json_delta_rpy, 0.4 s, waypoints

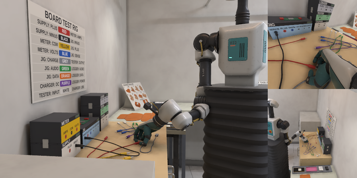R 439 -322 866, 40 -19 -90, -42 -91 0, 15, tips 18 26 106, 17 69 107, 6 43 72, -10 40 63, -21 39 57. Base. Camera 1228 266 1198, -79 -61 -8, -61 79 -1

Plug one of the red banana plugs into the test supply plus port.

{"arm": {"position": {"x": -0.2, "y": 0.5, "z": 0.0}, "rotation": {"roll": 0.1, "pitch": 0.2, "yaw": 0.2}, "grip": 0.00, "thumb": {"thumb_x": 0.2, "thumb_y": 10.5, "thumb_z": -2.6}, "index": {"index_x": 2.2, "index_y": -11.9, "index_z": -3.2}, "middle": {"middle_x": -0.2, "middle_y": 0.3, "middle_z": -2.5}, "ring": {"ring_x": 0.0, "ring_y": 0.1, "ring_z": -0.9}, "little": {"little_x": 0.9, "little_y": 1.1, "little_z": -1.9}}, "base": {"forward": -0.1, "left": -0.1, "turn_left": 0.0}}
